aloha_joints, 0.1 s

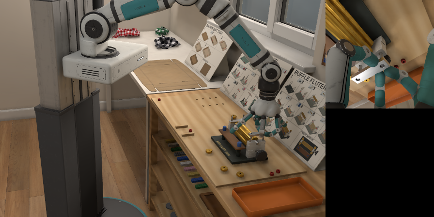R joints -12 59 76 -3 43 65, 688 121 114, 2 -3 -100, 62 -79 4, 17, tips 0 -17 131, 113 -37 129, 8 14 132, -9 14 132, -110 -35 132. Torso joints 767. Base. Camera 838 -1255 792, -35 85 -40, 92 39 3
[-0.201, 1.037, 1.334, -0.045, 0.753, 1.139, 0.11, 0.000, -0.017, 0.131, 0.113, -0.037, 0.129, 0.008, 0.014, 0.132, -0.009, 0.014, 0.132, -0.110, -0.035, 0.132, 0.767, 0.000, 0.000, 0.000]

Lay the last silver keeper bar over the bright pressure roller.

[-0.200, 1.048, 1.331, -0.045, 0.744, 1.139, 0.02, 0.000, -0.012, 0.129, 0.113, -0.037, 0.129, 0.008, 0.011, 0.131, -0.008, 0.011, 0.130, -0.110, -0.035, 0.132, 0.767, 0.000, 0.000, 0.000]
